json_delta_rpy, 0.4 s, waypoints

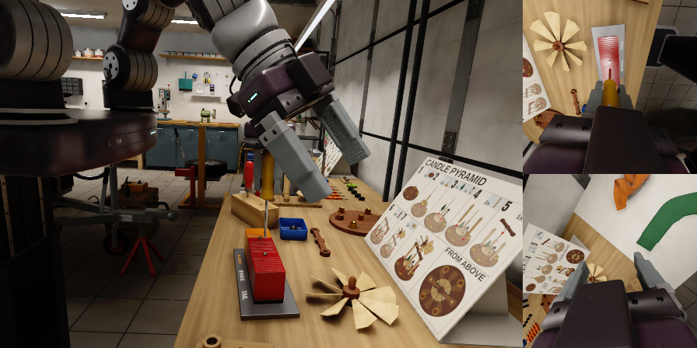R 474 -302 322, 60 -16 -78, -60 -74 -31, 84. L 410 -24 230, 1 -1 -100, -99 13 -1, 27. Base. Camera 388 -634 386, 1 98 -22, 100 0 5

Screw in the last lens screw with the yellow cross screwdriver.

{"right": {"position": {"x": 1.1, "y": -0.1, "z": -0.6}}, "left": {"position": {"x": -1.2, "y": 15.8, "z": 2.7}, "rotation": {"roll": 0.0, "pitch": 0.6, "yaw": 51.8}, "grip": 0.00}}
